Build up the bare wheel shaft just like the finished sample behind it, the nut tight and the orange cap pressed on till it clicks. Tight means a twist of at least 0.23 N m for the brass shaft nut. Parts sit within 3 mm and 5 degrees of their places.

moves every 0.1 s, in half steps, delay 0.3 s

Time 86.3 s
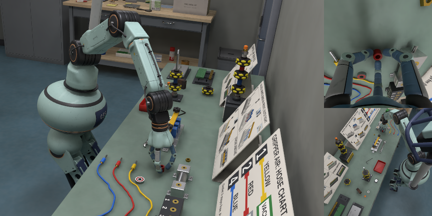C525 R512687518511599489572484432026t500479646i518510647m481511647e466574584

R500490500t500504498i493496496m507496497
R500480500t500510495i487492492m513493493
R500470500t500514493i483490490m517491490
R500464500
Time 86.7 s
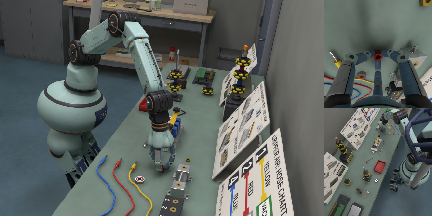C525 R512686518511599489572484432018t500483647i515509648m485508647e466574584

R500466500
R500472500
R500484500
hold
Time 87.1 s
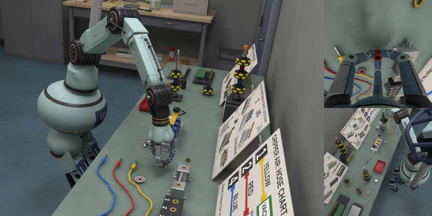C525 R512680518511599489572484432015t500484646i514508646m486507646e465570586

hold
hold
R501488516498498500500
R502472535494494497500
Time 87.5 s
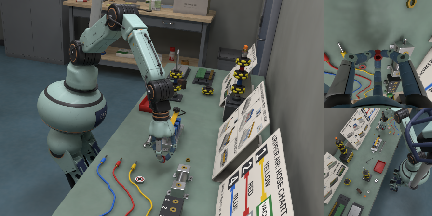C525 R512676518511599489572484432015t500484646i514508646m486507646e464568587

R501456559491490496500
R502444578487488496500
R502440588485488493500
R503440594487486494500
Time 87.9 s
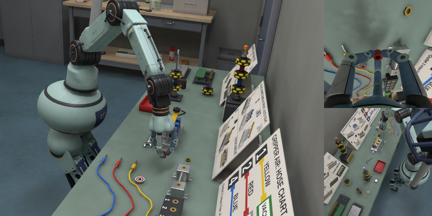C525 R513672524513598486574481435015t500484646i514508646m486507646e464564590

R503442592489486494500
R503442592493486495500
R505444594498486498500
R505446592502486500500
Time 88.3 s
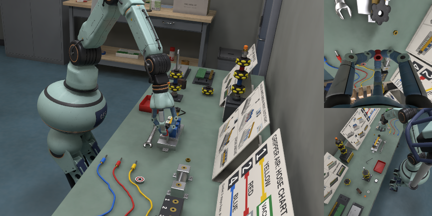C525 R514659543520595477579470446015t500484646i514508646m486507646e458548608

R507448595504484501500
R507448597504484501500i484490491m516493491
R507450597504486501500
R509452597504486501500
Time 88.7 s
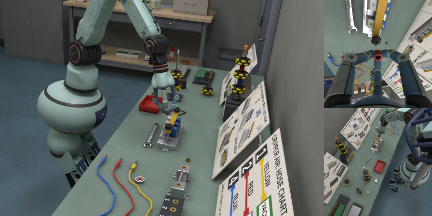C525 R515647564525594477583467455015t500484646i514508646m486507646e448538624

R511452598504484501500
R509454597506484501500
R508456601506484501500
R510458601506484501500
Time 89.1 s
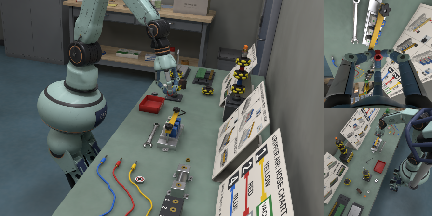C525 R516636585527594481588468464015t500484646i514508647m487507646e438532636

R510460599506484501500
R510462601506484499500
R509464603506486499500
R511464606506486501500
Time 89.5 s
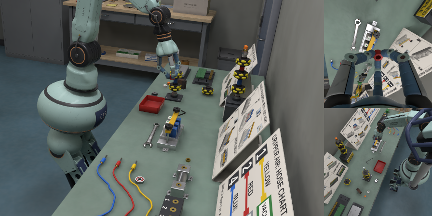C525 R518626608529595487591469474015t500484646i514508647m487507646e427530643

R511468604506484501500
R513470604508484499500
R513472606508484499500
R513476606506484501500
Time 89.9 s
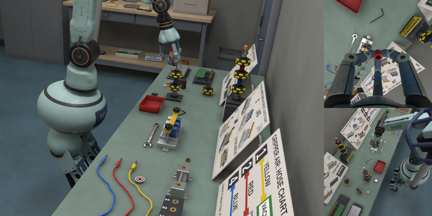C525 R520618631530595493594469484015t500484646i514508647m487507646e420529644

R515478608505484505500
R515480608504484509500
R516486611501484514500m516494491
R516490611497486518500
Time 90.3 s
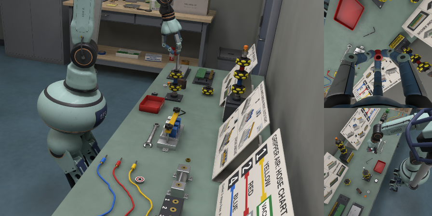C525 R522613654530595499595470493015t500484646i514508647m487507646e420529642

R517498609495486517500
R516504601496486513500
R510510577496490509500
R507512550497494506500
